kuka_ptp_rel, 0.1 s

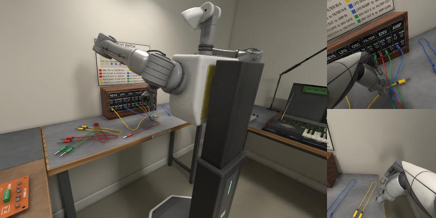R joints 116 117 -106 112 -91 60 -128, 503 -481 334, 12 23 -97, 88 -47 0, 5, tips 17 35 122, 18 67 124, 7 46 80, -11 43 71. L joints 101 33 -99 118 -129 69 -52, 502 -37 117, 1 -22 -98, -100 -7 0, 5, tips 17 -35 122, 19 -66 123, 7 -47 80, -11 -43 71. Torso joints 749. Base. Camera -348 585 451, 71 -63 -32, -65 -76 6

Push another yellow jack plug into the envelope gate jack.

R: PTP_REL {A1 0.02, A2 0.00, A3 0.03, A4 0.04, A5 -0.03, A6 0.04, A7 0.05}
L: PTP_REL {A1 -0.84, A2 -0.53, A3 -0.41, A4 -0.40, A5 -1.05, A6 0.01, A7 0.37}
L: GRIP(4.8)
